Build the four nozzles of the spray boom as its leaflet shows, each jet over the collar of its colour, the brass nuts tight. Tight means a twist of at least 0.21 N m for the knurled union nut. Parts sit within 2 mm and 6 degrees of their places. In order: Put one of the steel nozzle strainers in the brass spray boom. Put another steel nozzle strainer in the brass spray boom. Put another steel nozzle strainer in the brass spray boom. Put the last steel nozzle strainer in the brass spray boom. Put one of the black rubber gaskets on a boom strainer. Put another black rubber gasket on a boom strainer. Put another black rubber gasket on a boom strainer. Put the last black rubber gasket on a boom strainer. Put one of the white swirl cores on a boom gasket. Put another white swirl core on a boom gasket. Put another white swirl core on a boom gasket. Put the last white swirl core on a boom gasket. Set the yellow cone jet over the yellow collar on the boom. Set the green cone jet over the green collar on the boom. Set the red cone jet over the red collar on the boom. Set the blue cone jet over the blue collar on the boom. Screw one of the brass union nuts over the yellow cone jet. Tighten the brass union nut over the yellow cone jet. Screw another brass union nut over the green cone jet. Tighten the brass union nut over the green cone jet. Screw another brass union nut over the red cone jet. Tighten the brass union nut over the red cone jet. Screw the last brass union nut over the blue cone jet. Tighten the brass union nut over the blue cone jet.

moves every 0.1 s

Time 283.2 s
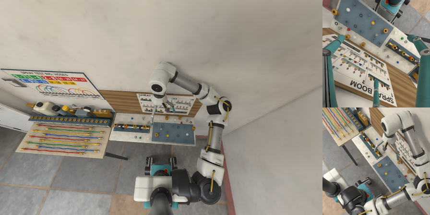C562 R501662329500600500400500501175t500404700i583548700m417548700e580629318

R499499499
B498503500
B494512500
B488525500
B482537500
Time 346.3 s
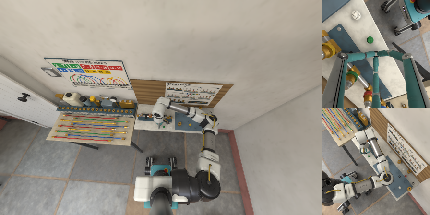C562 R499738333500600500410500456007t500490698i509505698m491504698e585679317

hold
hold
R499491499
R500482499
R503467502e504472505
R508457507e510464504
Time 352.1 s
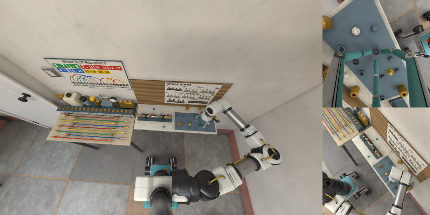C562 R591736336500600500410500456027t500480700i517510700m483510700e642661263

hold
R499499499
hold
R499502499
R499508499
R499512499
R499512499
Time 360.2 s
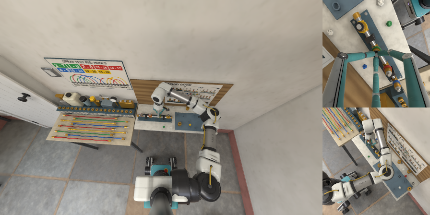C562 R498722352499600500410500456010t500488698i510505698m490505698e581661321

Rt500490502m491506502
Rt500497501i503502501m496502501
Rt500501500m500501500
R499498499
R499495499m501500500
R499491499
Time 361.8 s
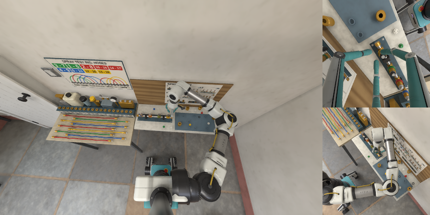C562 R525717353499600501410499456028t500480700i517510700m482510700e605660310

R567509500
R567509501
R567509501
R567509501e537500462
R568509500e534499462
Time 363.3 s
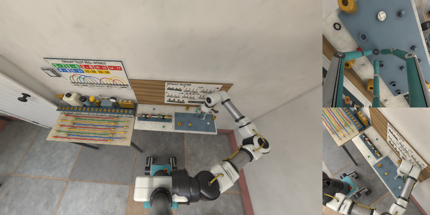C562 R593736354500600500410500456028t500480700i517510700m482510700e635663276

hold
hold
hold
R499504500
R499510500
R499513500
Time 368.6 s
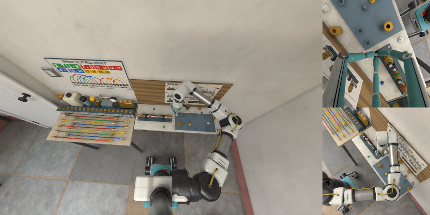C562 R531717354500600500410500456007t500491697i510505698m491504698e606659309

R430494498
R430496498
R430497497
R429497498
R430498498
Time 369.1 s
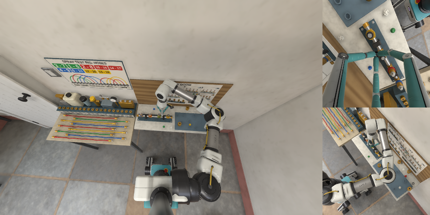C562 R503716354500600500410500456007t500491697i510505698m491504698e583658321

R433499498
R439501498
R452505498
R466509498
R482508498
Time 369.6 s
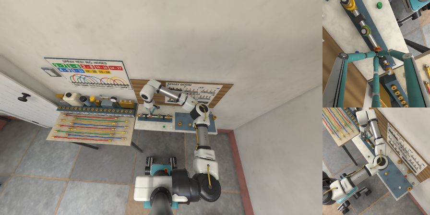C562 R481717354501600500410500456007t500491697i510505698m491504698e563658325

hold
R498501499
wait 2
R499499499
hold
R499500499
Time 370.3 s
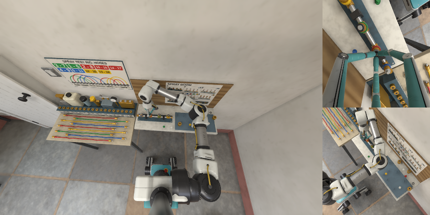C562 R478719353500600500410500456007t500491697i510505698m491504698e562659325

R499502499
R499504499
R499505499
R499505499
R499504499
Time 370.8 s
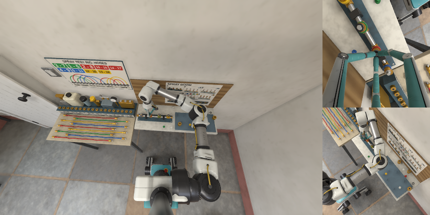C562 R478721354500600500410500456007t500491697i510505698m491504698e562660325

hold
hold
hold
R499501498
R499502499t500514495i480489492
R499502499t500508497i486493494m513493494
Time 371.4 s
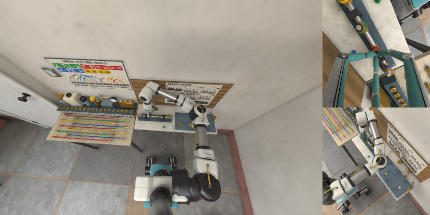C562 R478722353500600500410500456007t500491698i510505698m491504698e562660325

R499501499t500498500i498499499m501500499
Rt500490502i506504501m493505501
Rt500489502i508505502m492506502
Rt500490502
Rt500497501i502502501
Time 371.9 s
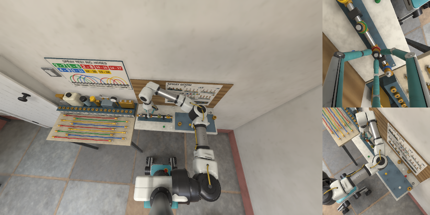C562 R478722353500600500410500456026t500480700i517509700m484509700e562661325

Rt500501500
R499498499
R499495499
R499491499
R499485499
R501480499t500499500i501500500
R512478500500499500500
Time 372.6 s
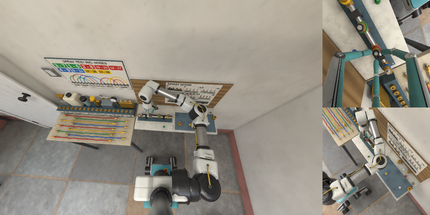C562 R478719353500600500410500456026t500481700i517510700m483510700e562659325

R527480501501498500500
R545487503501494500500
R558493504502490500500
R566497504503486499500
R569499504503485499500
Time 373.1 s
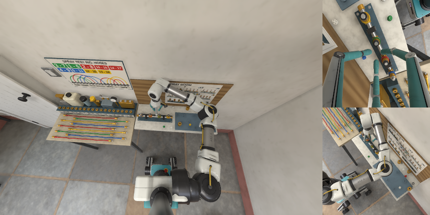C562 R497713355499600503415501447027t500480700i517510700m483510700e579657322

R569500504503484498500
R568502504503485498500
R568504505503485498500
R568507504503485498500
R568509505503485498500
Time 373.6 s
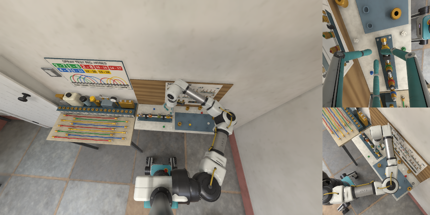C562 R525715358500600507429505430027t500480700i517510700m483510700e603657312

R567511504503484498500
R567512505503485498500
R567513504503485498500
R567513504503485497500
R567513504504485497500e538500459
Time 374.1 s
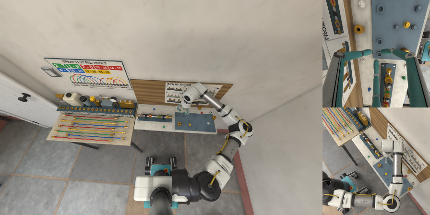C562 R553720360500599512447510416027t500480700i518510700m483510700e621660296

R567513504504485497500
R568513504503485497500
R568513504503485497500
R567513505503485497500
R567513505504485497500
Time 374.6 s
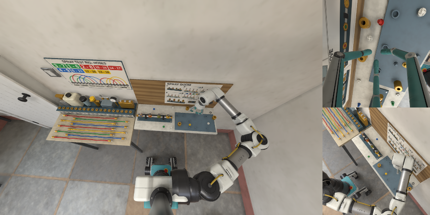C562 R582726363501599516467516407027t500480700i518510700m483510700e634660279

R567512504504485497500
R568513504504485496500
R567512504503485496500
R564513504503487496500
R558513504503490497500
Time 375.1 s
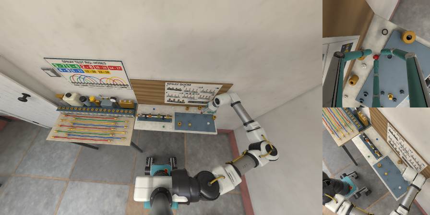C562 R610732366501598521488521403027t500480700i518510700m483510700e640660267

R546515503502494498500
R532515502
R517511501
hold
hold
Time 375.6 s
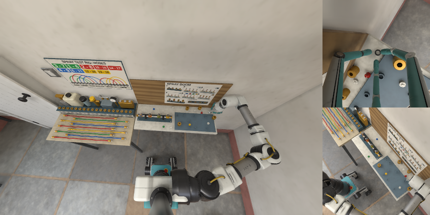C562 R623738367501598522494522403027t500480700i518510700m483510700e641661263

hold
hold
R498504498e500499500
R498510497
R498512497
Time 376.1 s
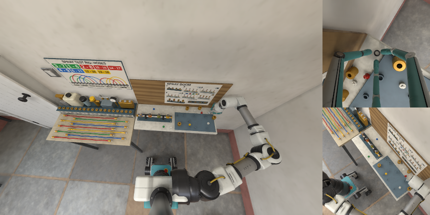C562 R623740367501597522493522403027t500480700i518510700m483510700e641661263

R499512498
R499511499
R499511499
R499508499
Rt500503500i497499500m502499500
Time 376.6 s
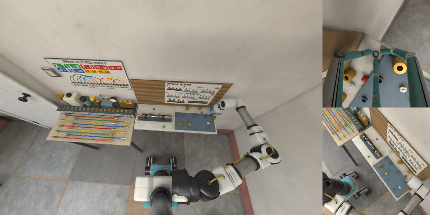C562 R624743367501597523493523403026t500480700i518509699m484509699e642662264

Rt500505500i496499501m504498501
Rt500505500
Rt500505500i496499501m504499501
Rt500505500i496499501m504499501
Rt500505500i496499501m504499501
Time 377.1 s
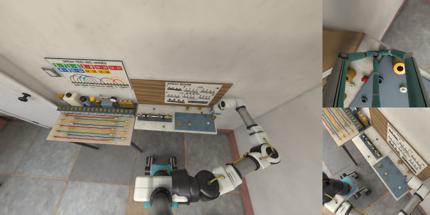C562 R624743367501597523493523403012t500489700i513505699m489505699e642662264

Rt500505500i496500501m504499501
Rt500501500i496500501m504499501
Rt500505498i495499498m505499498
Rt500508497i492497497m509496497
Rm508497497
R499506498
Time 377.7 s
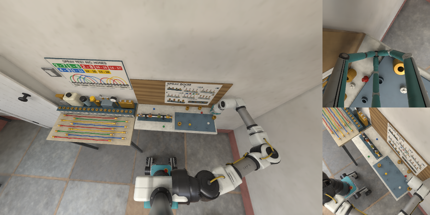C562 R624743368501597523493523403008t500491699i510505698m491504699e642662264

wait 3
R499505498
R499504498
R499503498
R499502498
R499500499t500505498i491496497m509496497
R499498499t500504499i490496497m510496497
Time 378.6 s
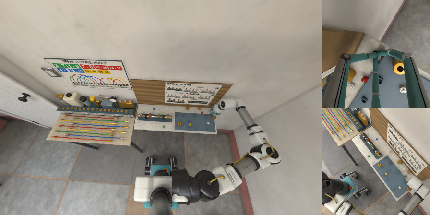C562 R624743367501597523493523403003t500496697i510503698m491503698e642662264

R499496500t500504498i489496496m511496496
R499493499t500505498i488495496m513495495
R499487499t500506498i488495496m513494495
R499483499t500508497i488494495m513493494
R499486499t500499502i500501502m501500502
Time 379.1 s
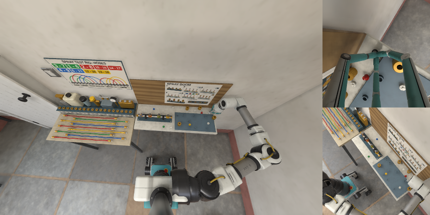C562 R623740367501597522493523403000t500497697i506503697m495503698e641661263

Rt500500502
R499496499t500501502i498500502m502499501
Ri496498500m505497499
Rt500502500i495497500
Rt500505498i494497497m507496497
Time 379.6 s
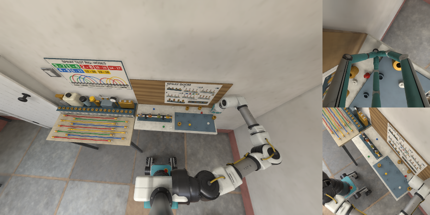C562 R623738367501597522493522403000t500495700i507503701m494503700e641661263

R499498499500502500500t500506498i493497497m507496497
R499497500499511502500t500501499i498499498m503498498
R499495500497521505500t500492499i505503499m495503499
R499494501496530507500t500486500i510506500m490506500
R499494502495535507500t500487500m490506500
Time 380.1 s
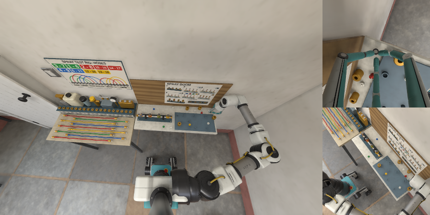C562 R623737367501598519469518407018t500485700i513508700m487508700e641661265

R499495502495538507500
R499495503495539506500m498501500
R499495503495539505500
R499495503495539505500
R499496503495539504500
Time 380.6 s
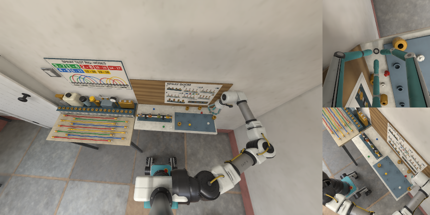C562 R623736368501599511423508437025t500481699i516509700m483510700e638662271

R499497503495538504500
R499501503496532503500
R499505502497525502500
R499505500498516501500
hold
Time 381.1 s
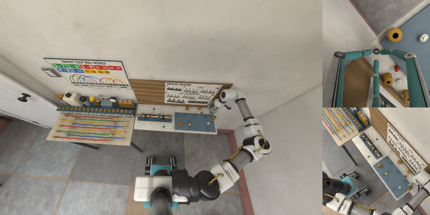C562 R623737368500600506404502471025t500481699i516509700m483510700e636663275

R499500499
hold
hold
R499505500
R499511500
R499514499
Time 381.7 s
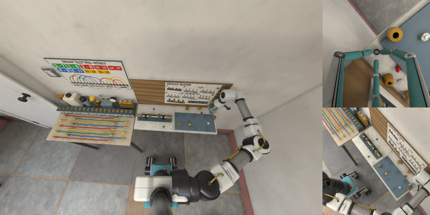C562 R624739369500600506404502473025t500481699i516509700m483510700e635664276

R499512499
R499510499
R499509499
hold
Ri502501501
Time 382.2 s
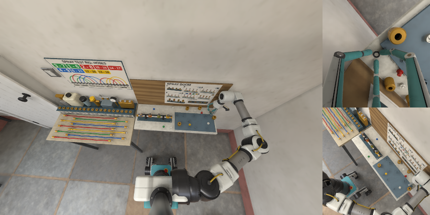C562 R624743369500600506404502472024t500481699i515509699m483510700e635665276

R499504499t500502500i500500501m503498500
Rt500505500i498499501m505497500
hold
Rt500505500m505497500
R500504499t500505500i498499501m505497500
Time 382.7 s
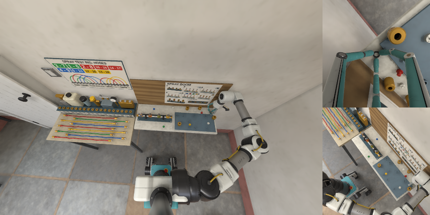C562 R624743369500600506404502472016t500486699i513507698m488507700e636665277

Rt500505500i497499501e500499500
Rt500501500i501501501m501499500
Rt500507497i493496497m509495496
Ri492496497m510494496
Rt500507498
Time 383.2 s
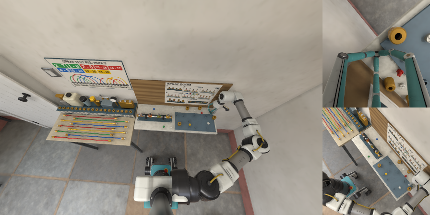C562 R624743369500600506404502472010t500490698i512507698m491505699e636664276

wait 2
Rt500505499i492496498m509495497
R500503498t500506498i491495497m510495496
Rt500507498i490494497m512494496
R500501498t500508497i489493496m513493495
R500500498t500509497i487493496m514492494
R500499498t500510496i486492495m516491493
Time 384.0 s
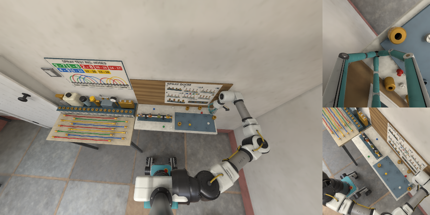C562 R624743369500600506404502472007t500492698i511506698m492504698e636664276

R500497498t500511496i485491495m517491493
R500495498t500512495i483490493m519490492
R499491499t500513495i482489493m520489491
R498486499t500514494i481489491m521488490
R498483499
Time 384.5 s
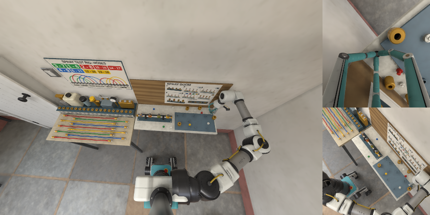C562 R624741369500600506404502472007t500492698i511506698m492505699e635663276

R499486499
hold
hold
hold
R492495498
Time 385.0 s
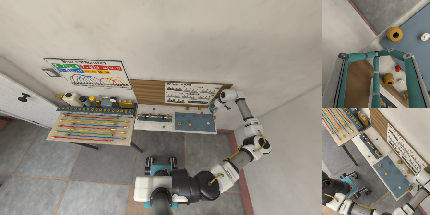C562 R624738369500600506404502472007t500492698i511506698m492505699e636662276

R483491497
R469488497
R456487496
R443487495
R435487494
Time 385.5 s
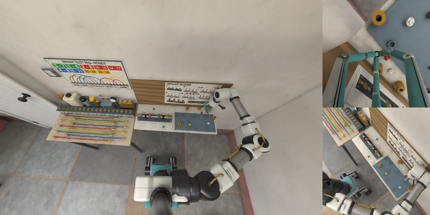C562 R608734368501600506404502472007t500492698i511506698m492505699e634662277

R430486493
R429486494
R429486493499500500500e484498524
R429487493e481497527
R429487493
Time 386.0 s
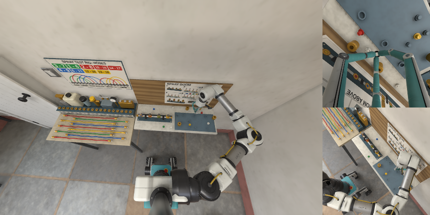C562 R579729365501600506404503473007t500492698i511506698m492505699e629661286

R429486493499500501500
R429486493
R430486493
R429486494
R430486493
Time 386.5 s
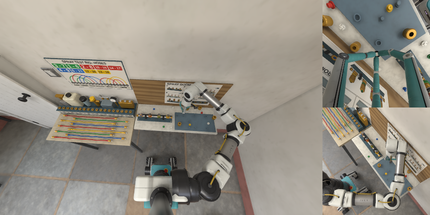C562 R553724363500600505404502473007t500492698i511506698m492505699e617661300

R429486493499500500500
R429487493
R429487494e455494531
R429487494
R430487493
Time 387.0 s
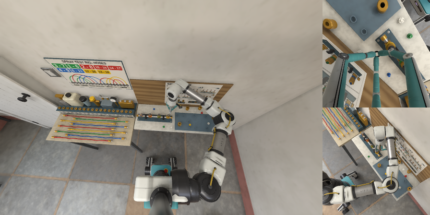C562 R521718360501600504404502473007t500492698i511506698m492505699e599659313

R430489493
R429491493500500501500
R429493493
R428495493
R428496493
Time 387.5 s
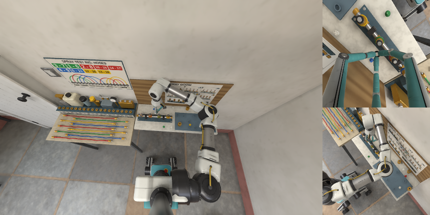C562 R492715358500600503404501473007t500492698i511506698m492505699e576657322

R428497493500499500500
R429498493
R432499493
R437501494500500501500
R451506495
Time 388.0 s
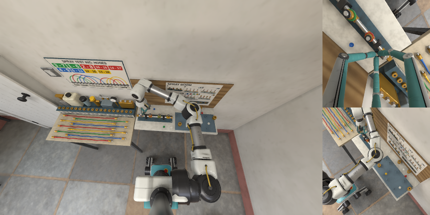C562 R464715355500600502404501472007t500492698i511506698m492505699e550655325

R466510496
R482509497
R492505498
R497501499
hold
hold
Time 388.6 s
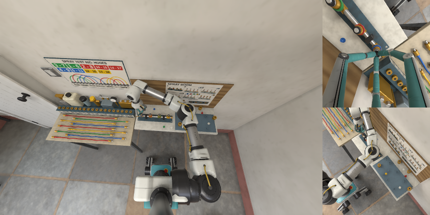C562 R458718355500600503404500472007t500492698i511506698m492505699e542656325

hold
hold
hold
R500499499
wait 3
R499500499
R499501498
R499503498500500499500
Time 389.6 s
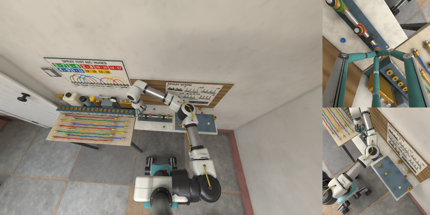C562 R458718355500600503404500472007t500492698i511506698m492505699e543656325

R499504498
R499504499
R499504499
hold
R499502499
